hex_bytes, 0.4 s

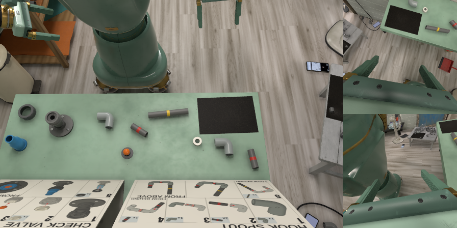R -429 697 658, 76 58 30, 35 3 -94, 110. L 134 694 648, 6 88 -47, -100 4 -6, 110. Base. Camera 867, -3 91 41, 100 3 0

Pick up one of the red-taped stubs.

8047F98038008008000007FD7FF7F580080080000091B9D2807
